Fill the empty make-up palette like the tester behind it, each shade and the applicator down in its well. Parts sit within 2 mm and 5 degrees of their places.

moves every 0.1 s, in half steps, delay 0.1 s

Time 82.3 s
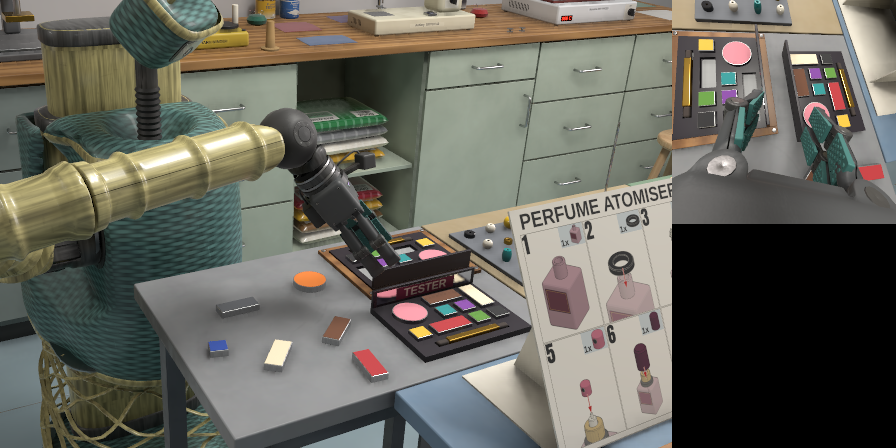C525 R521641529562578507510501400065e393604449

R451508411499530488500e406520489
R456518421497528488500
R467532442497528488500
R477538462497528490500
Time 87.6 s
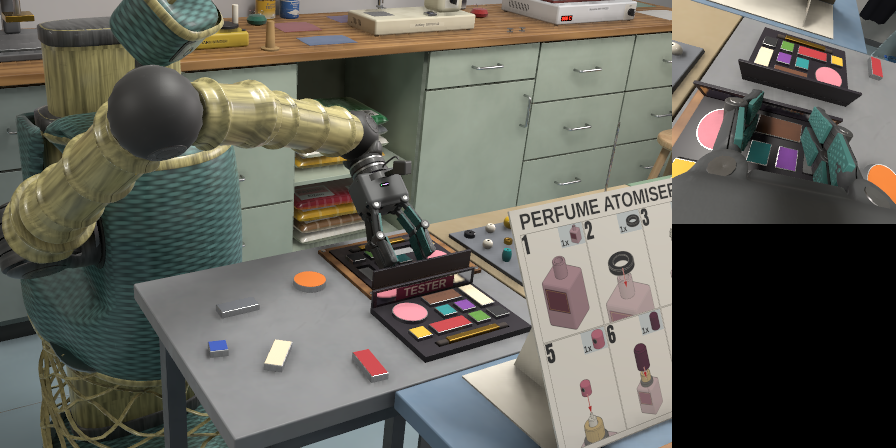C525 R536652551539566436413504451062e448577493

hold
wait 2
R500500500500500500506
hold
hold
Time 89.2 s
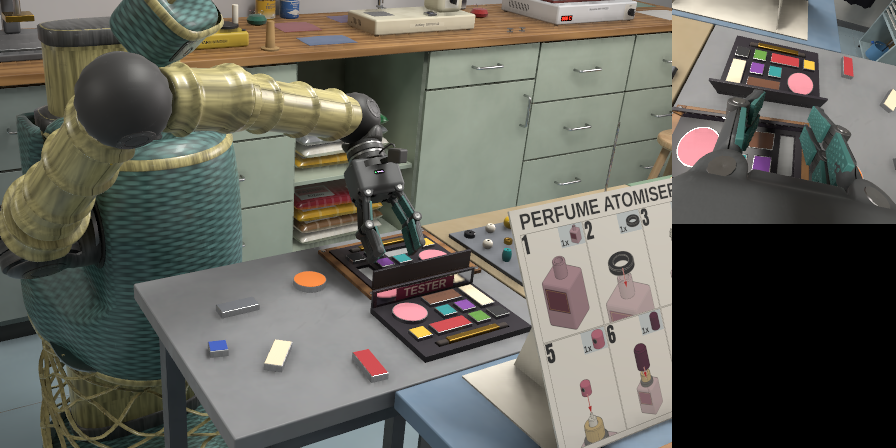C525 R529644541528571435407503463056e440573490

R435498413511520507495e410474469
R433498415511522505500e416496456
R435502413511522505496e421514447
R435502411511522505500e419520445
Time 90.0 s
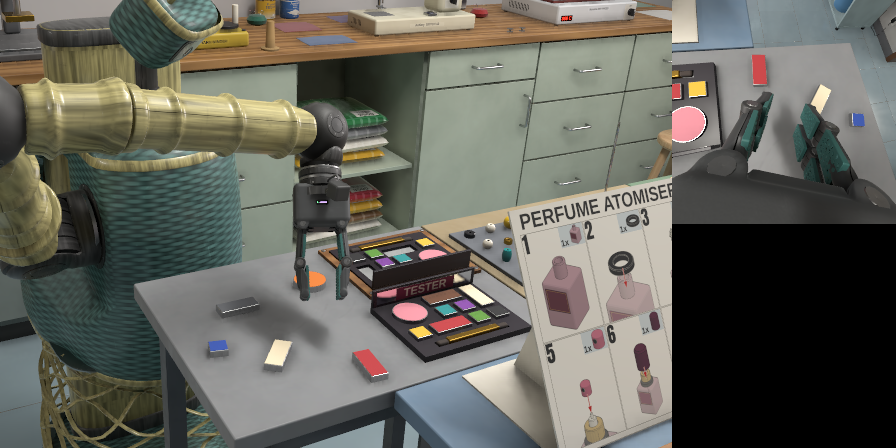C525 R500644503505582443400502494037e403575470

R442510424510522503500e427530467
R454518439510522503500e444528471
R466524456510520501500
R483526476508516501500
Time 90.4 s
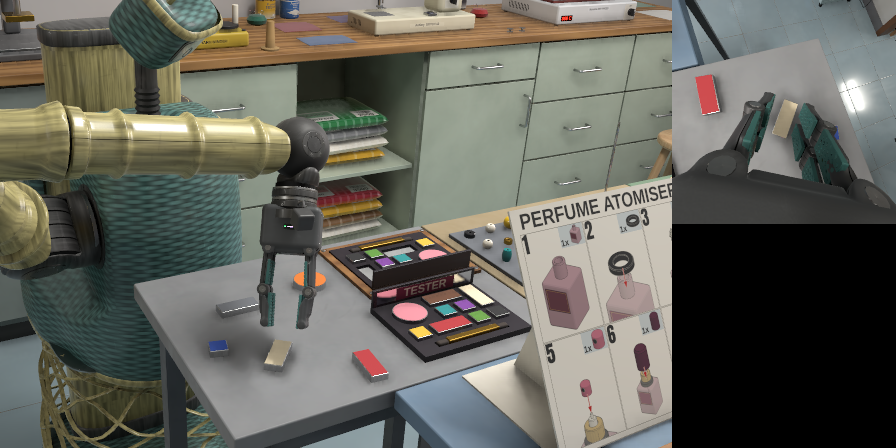C525 R489647489495586450400500510035e387581462

R493522489506512501500
R500512498
R500504502
hold
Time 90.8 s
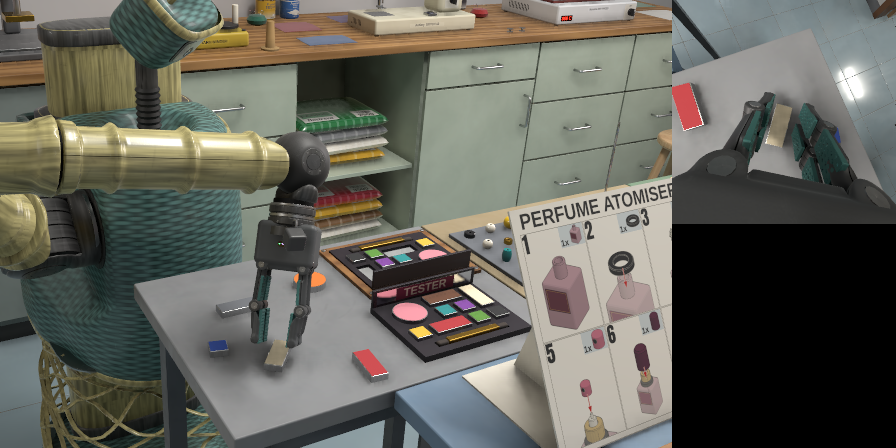C525 R487651486491588454401499517035e385584460

hold
R502508502
R502516502500500500495
R502516500
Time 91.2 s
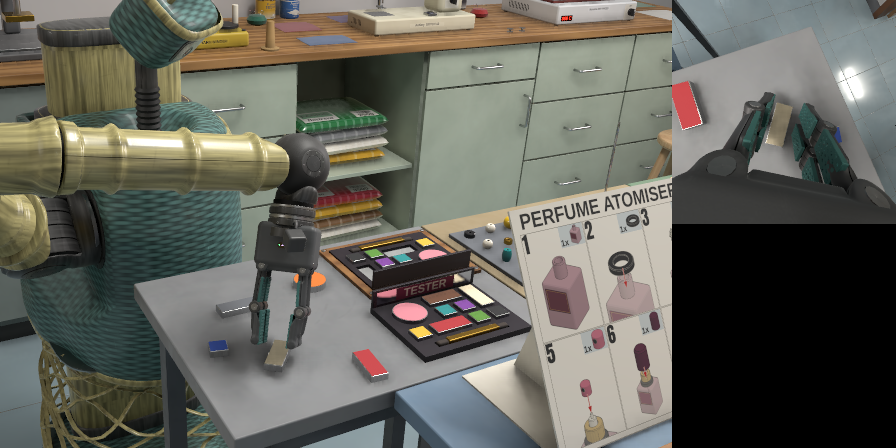C525 R488652486491588454401499517035e385584460

R502510500
hold
hold
R500500500500500500493
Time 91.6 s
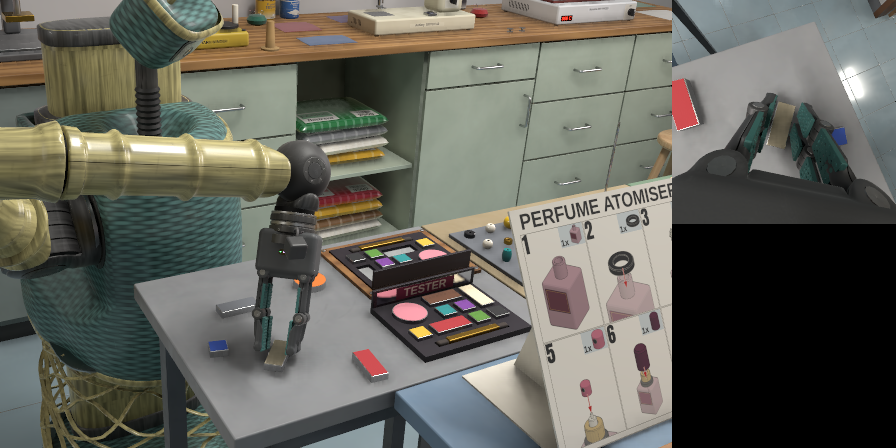C525 R488654486491588454401499517030e386585459

hold
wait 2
R500488500
R500472502500498500500
R501452510500490498500e485488508
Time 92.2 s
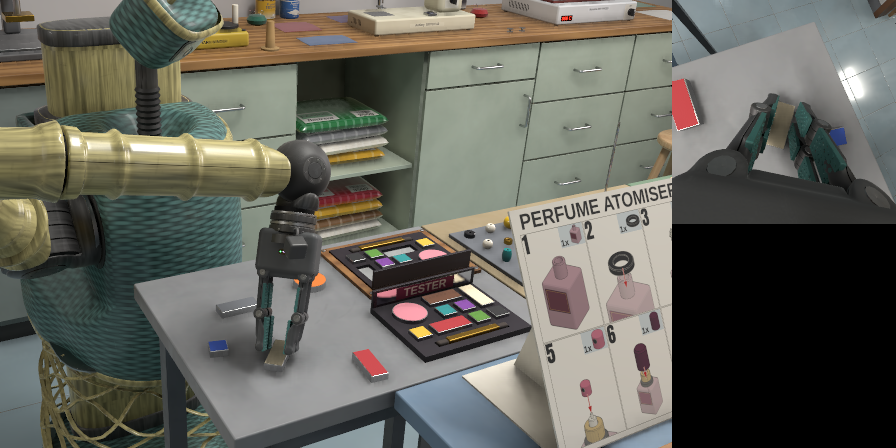C525 R488653486491588454401499517026e386584459

R505440522498482496500e485486510
R510448551498478496500
R516466585498478496500
R521484602498478496500
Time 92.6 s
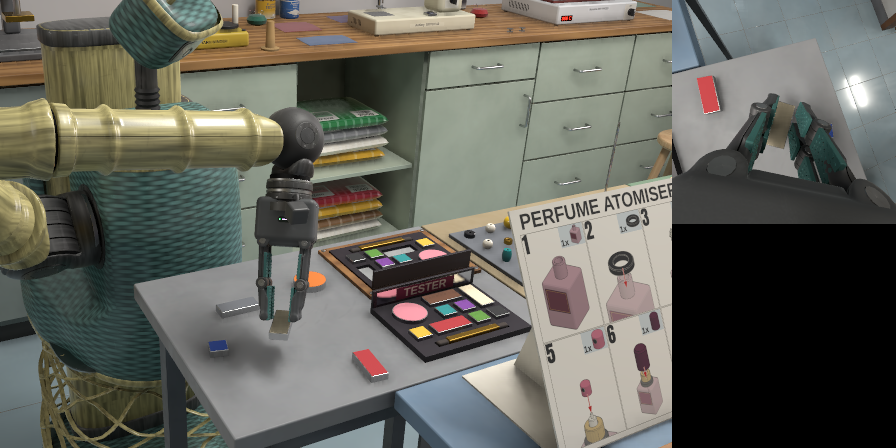C525 R489642492499588452400501506026e384581462

R523494606500480496500e552474526
R525500608500480496500e560478527
R533502607500478496500e564476530
R541500604500478498500e571478536
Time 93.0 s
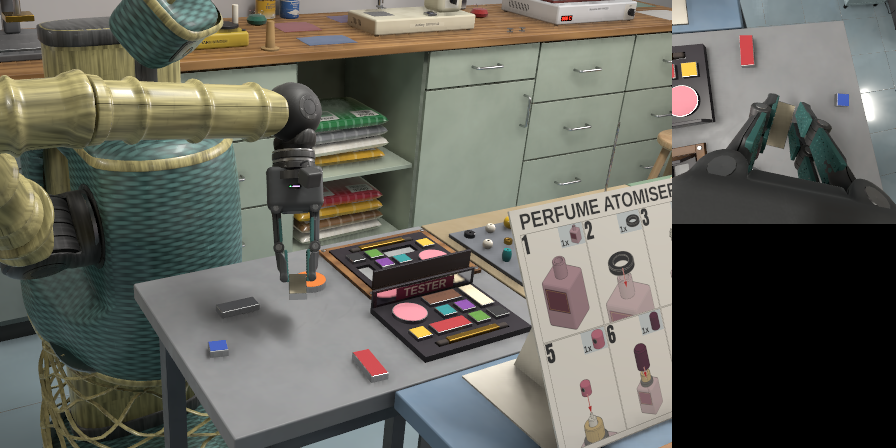C525 R494640514509587451401504490026e395574468

R550500597502478498500e575482537
R567502587502478496500e579490535
R578502575502478496500e583496534
R586506562502478496500e580506529
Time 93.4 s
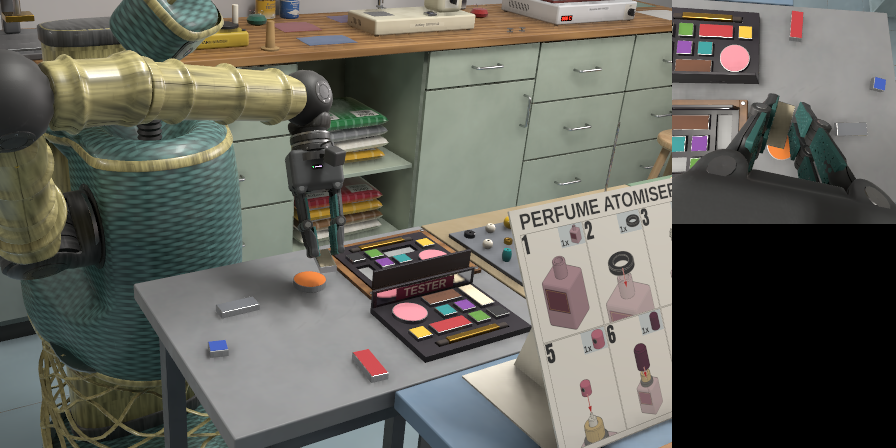C525 R504640534518586453404506474026e411570476

R582514548501478494500e571512522
R560530533501478494500e553522506
R537542520502480496500e533528490
R517540508502484496500
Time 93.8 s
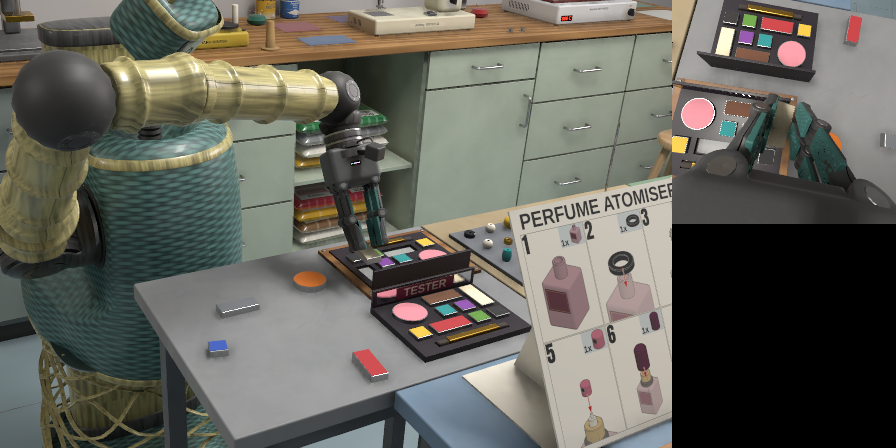C525 R520644546528586457409509459026e426572481

R506528501500488496500
R500514500
hold
hold
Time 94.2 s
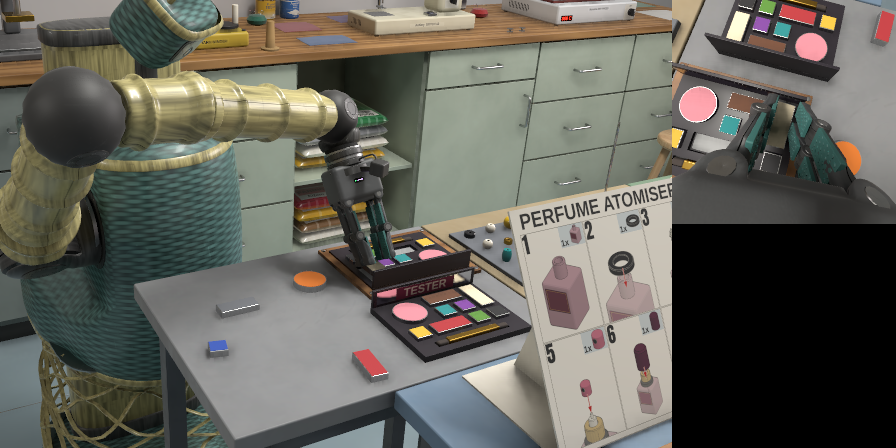C525 R522650547533585460413511451026e428575479

hold
R500502498502498500500
R502506498502496500500
R502508498
R500506500
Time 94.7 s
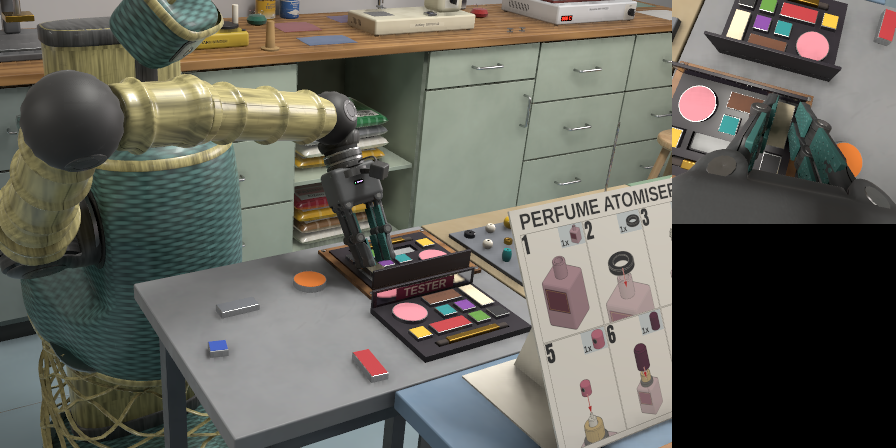C525 R522651546534586461414511450026e427576478

R496504502
R494502501502500502500
R496504500504500503500
R500506498506500503500
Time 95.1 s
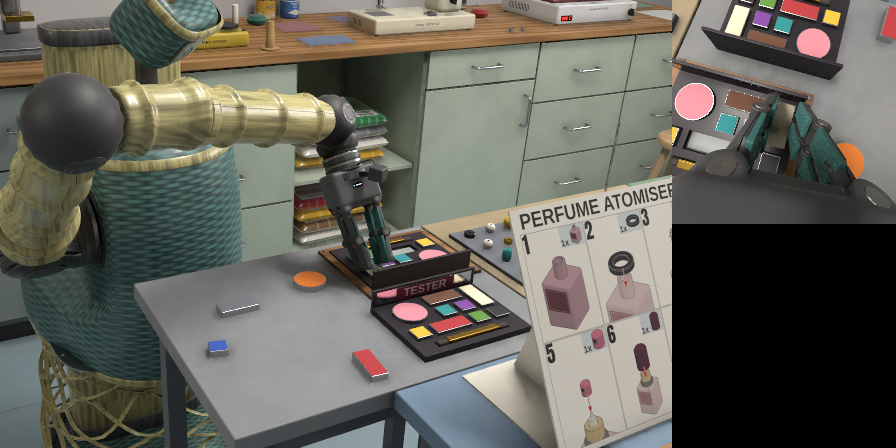C525 R522652547534586462414511450026e427577477

hold
hold
hold
R500500500500500502507
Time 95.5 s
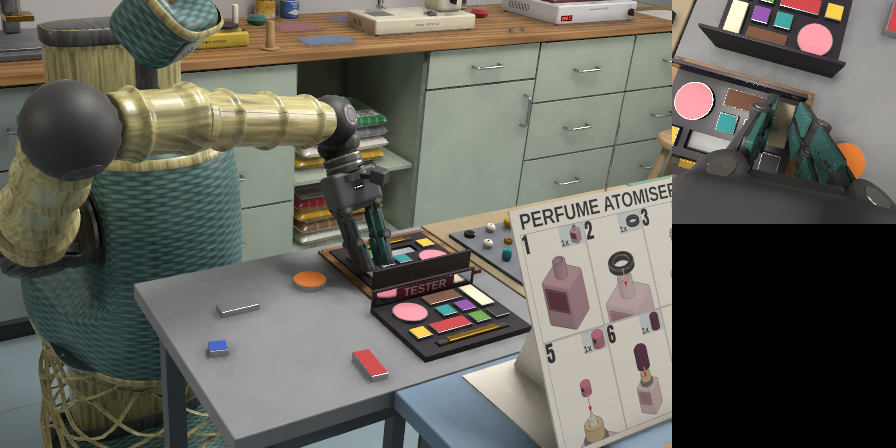C525 R522652546533588465414512450026e427578476

hold
hold
hold
hold
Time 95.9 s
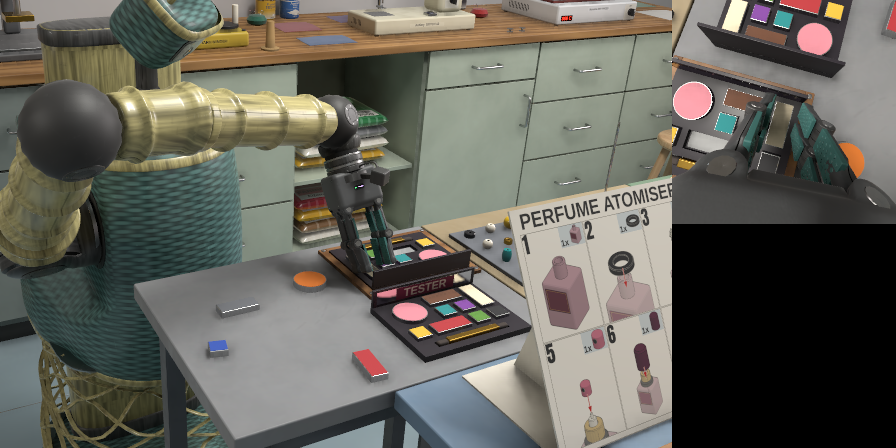C525 R522652546532588465414511450033e427579476

hold
R500488500
R500476498
R500466480498502500500
R499464458498502502500
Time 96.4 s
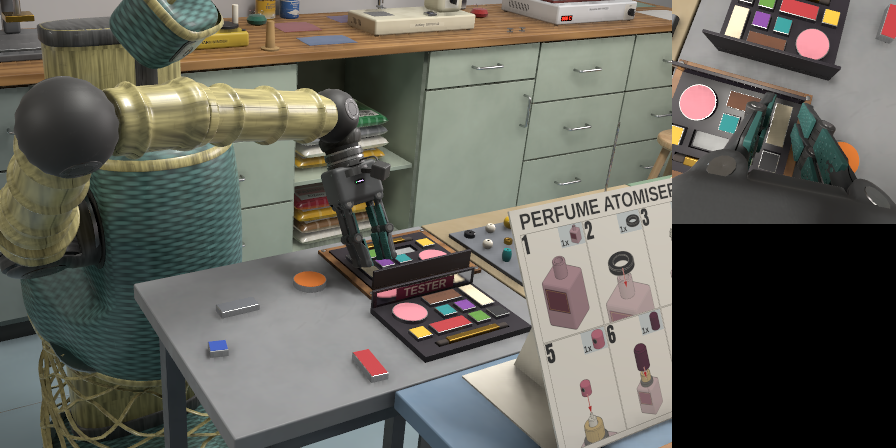C525 R522649546532588464414511450033e426578476

R497474428498504504500e460512471
R499488405497504504500e455522461
R499498393497504504500e451526458
R497500394496504502500e451524460
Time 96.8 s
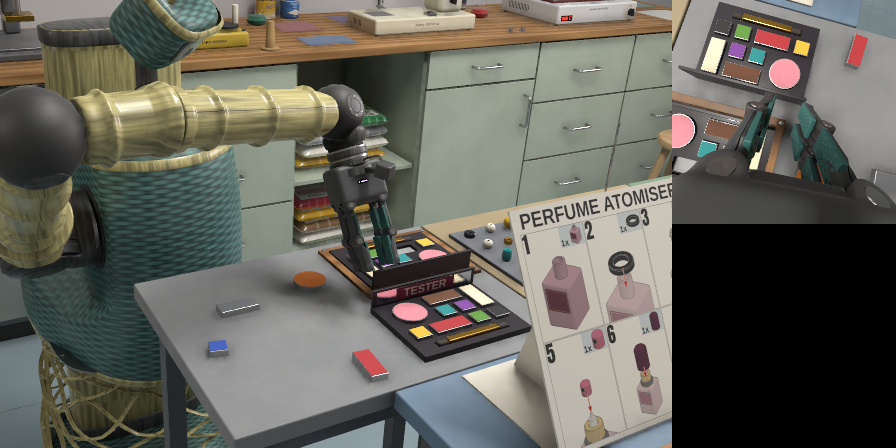C525 R522645529529588462412508452033e418579471

R497500394496504502500e451524464
R497500394497504504500e454524467
R497500392497504504500e456524471
R499498393496504502503e459522475
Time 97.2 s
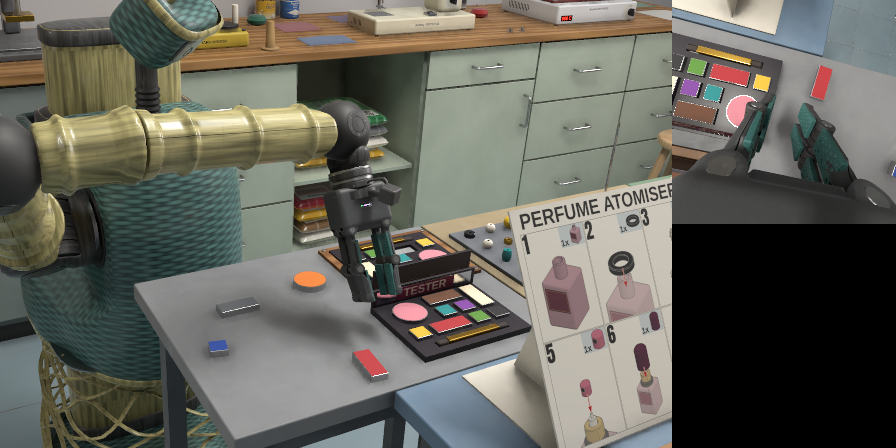C525 R521645506525588460411505455033e408585463

R498500400496504502500e463522476
R499504407496504502500
R499516426497504504500
R500528452497504504500
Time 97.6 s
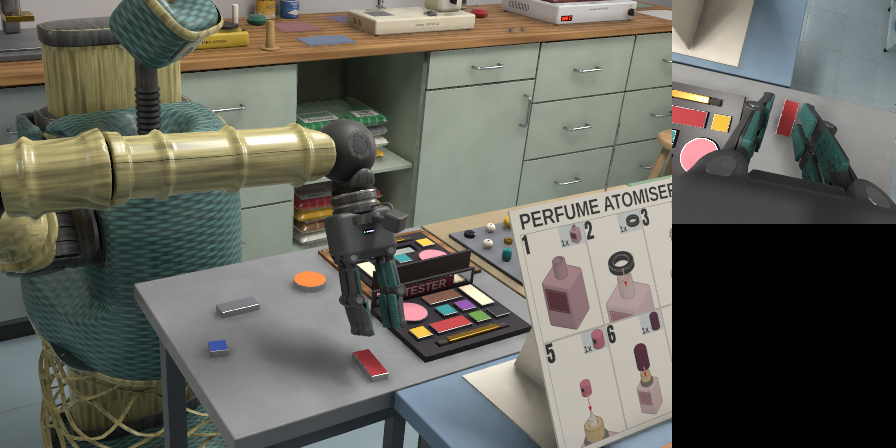C525 R521645485522588458410502457036e400590457

R501530476
R501522492
R500512500498500500500
hold
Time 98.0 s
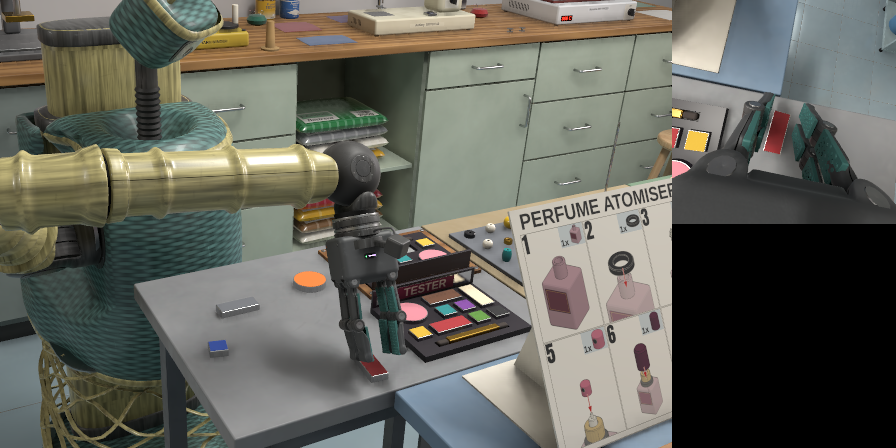C525 R521651480520588457409500459036e399593456

hold
hold
R500508502500502500500
R502514502500502502494
R502514500
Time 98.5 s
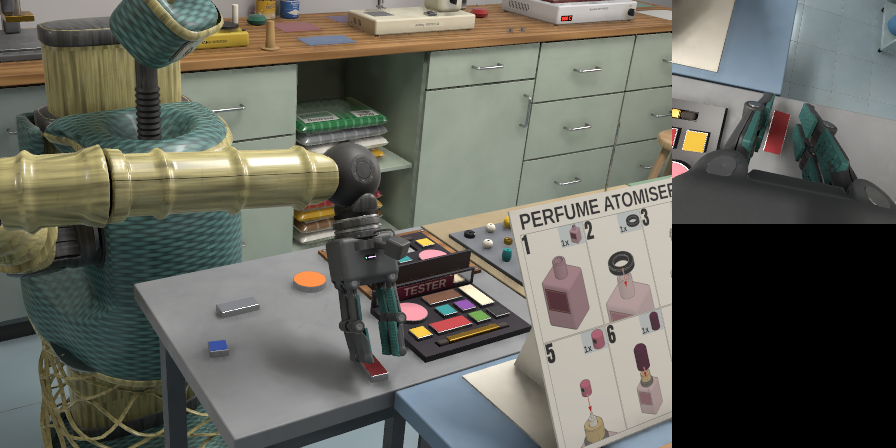C525 R521652480519588456409500459036e400593456

R500510500
hold
hold
R502500502500500500494
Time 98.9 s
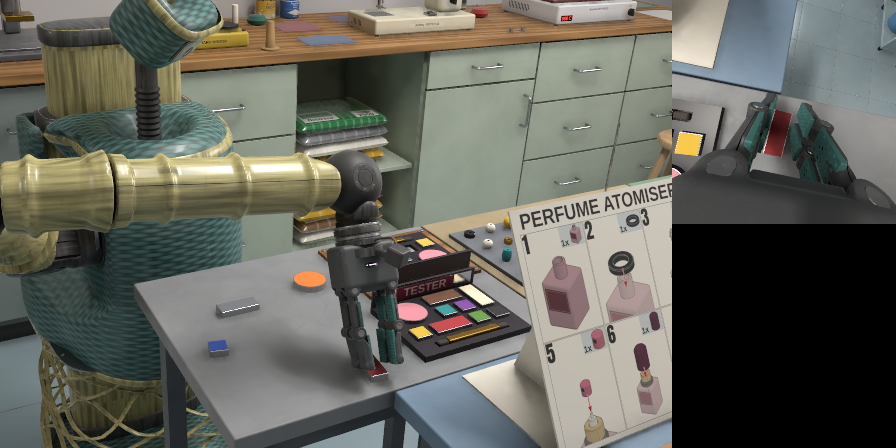C525 R521654480519588456409499459030e401593456

hold
R500500500
hold
hold
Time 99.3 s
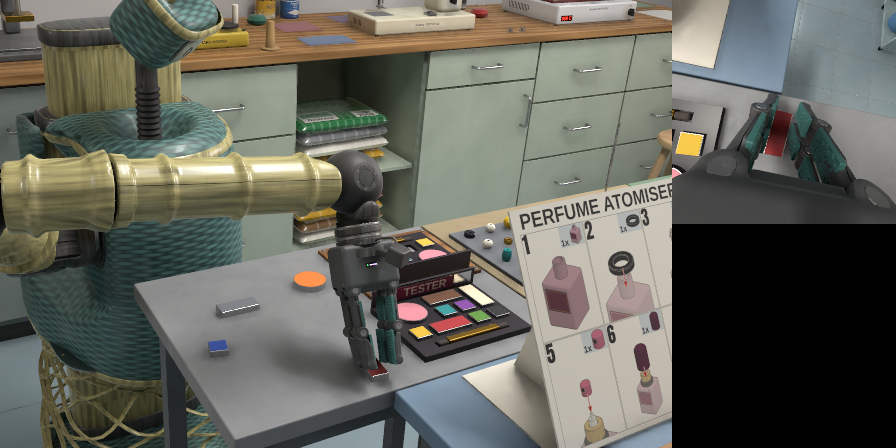C525 R521654480519588456409499459026e401593456

hold
R500488500500498498500
R500474504500494498500
R504456514500482498500e486496500
R507446527500468498500e482498498
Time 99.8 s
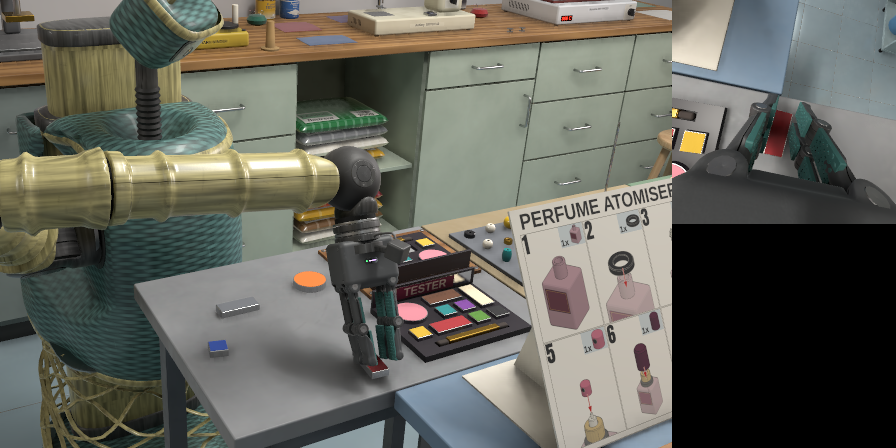C525 R521651481520588456409500458026e400593456

R510450549500462498500e488496501
R515462571500462498500e502494504
R520480584500462498500
R521492586502462498500
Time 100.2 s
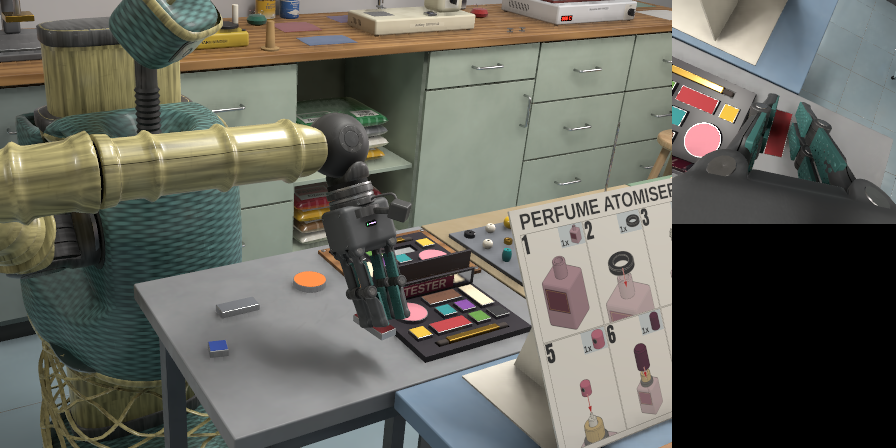C525 R523642490532587463423501436026e398592456

R519498586502462498500
R519500588504460498500
R519500590504460498500
R519502588502462498500e534518498
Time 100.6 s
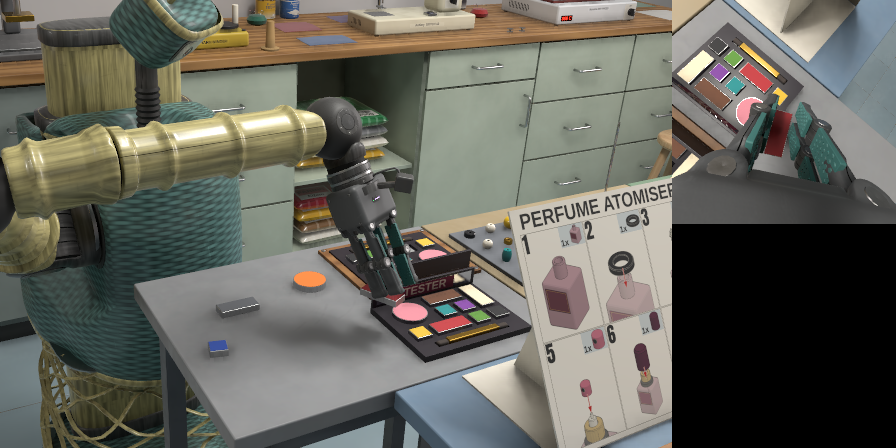C525 R527640509542587474444502417026e403592457

R519500588502462498500
R519502588504460498500
R517500587504460498500
R517500589504462498500
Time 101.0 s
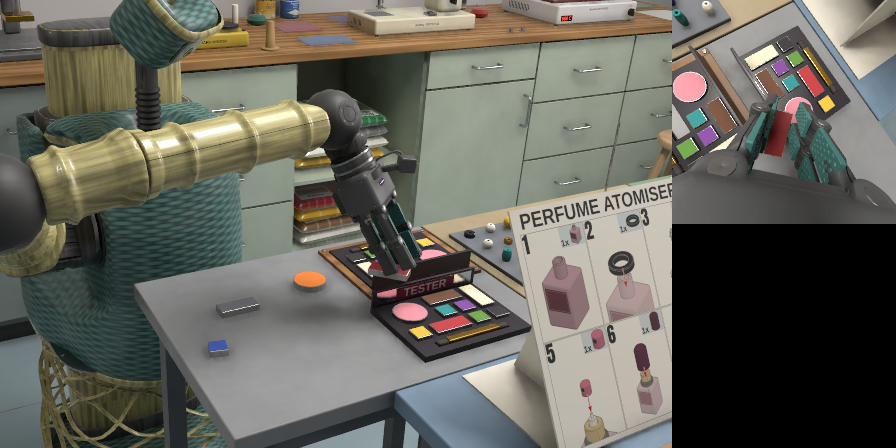C525 R531640528549587489470504405026e411595457

R519500588504462498500
R519502588504462500500e555526505
R517502587504462500500e559530507
R517504589504460500500
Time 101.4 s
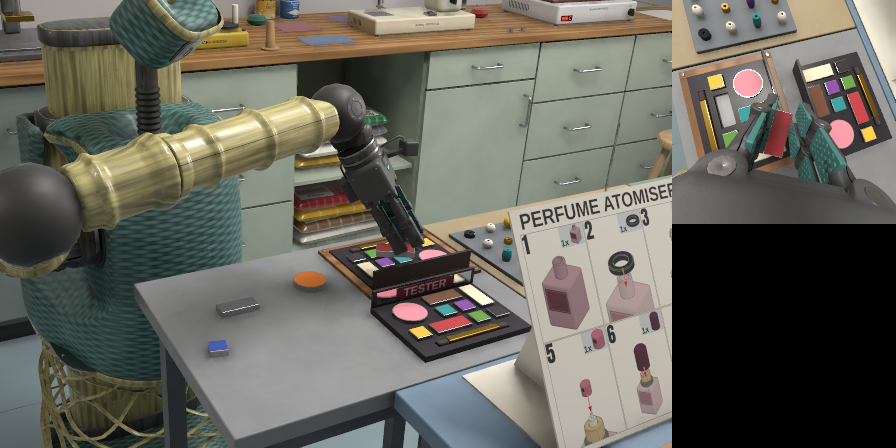C525 R535640547551586505498507400026e421599459

R517508587504460498500
R516518581504462500500
R512530565504462500500
R508538547504462500500
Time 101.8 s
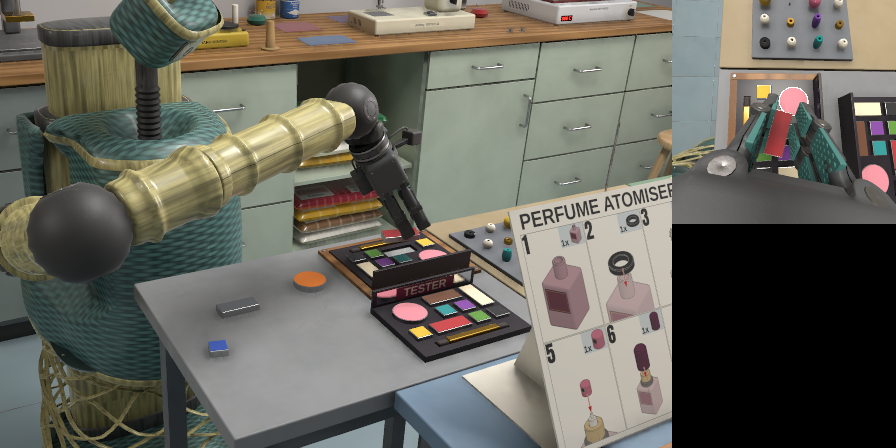C525 R538642565547586521527509404026e434605461

R505534524502470500500
R501526508502480500500
R500512502502490500500
R500504500
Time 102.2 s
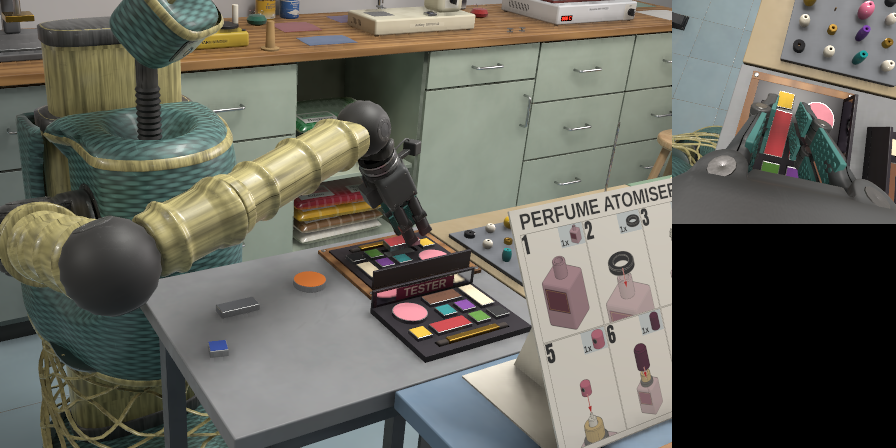C525 R539649572541585533548510413026e440615460

R500500500
hold
hold
hold
R500502500500500502500
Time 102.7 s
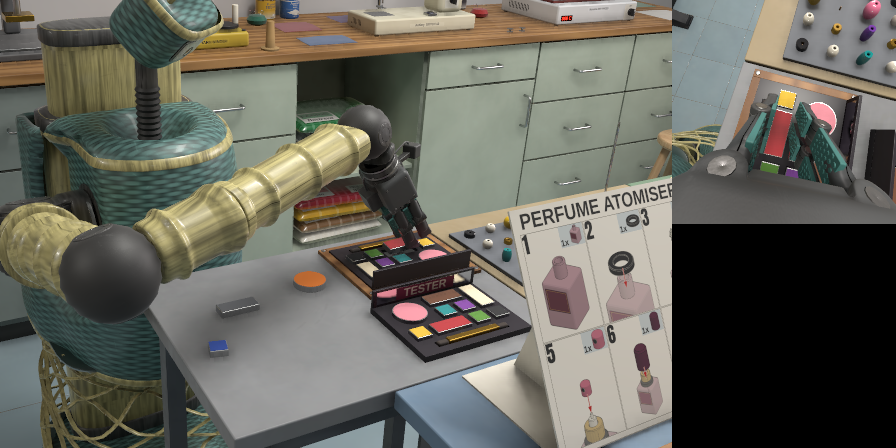C525 R539650572540585534549511413026e440616460

R498506498
R500508498500500502500
R500506500
R500504498498498502500
